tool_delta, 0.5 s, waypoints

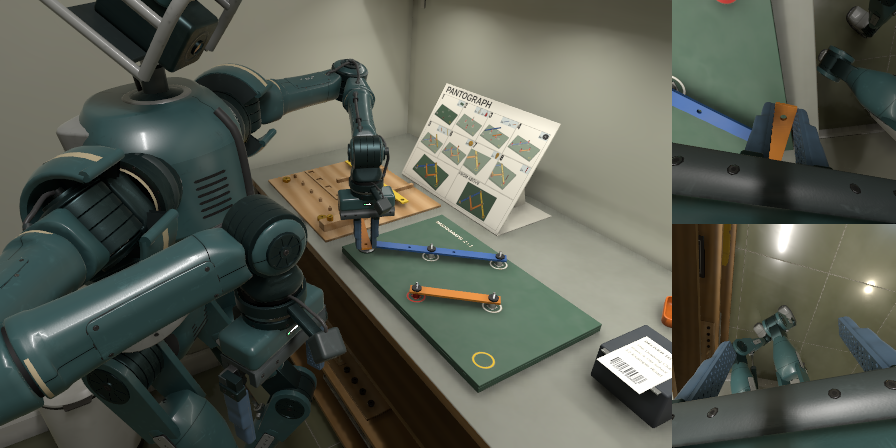R -73 446 376, -1 100 0, -58 0 -82, 110. L 47 581 883, 0 100 1, -99 0 -11, 21. Base. Camera 676, -2 52 86, 100 3 0

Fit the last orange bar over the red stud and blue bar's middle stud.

R500500500500500500500 L594428512500501547479 B500500500
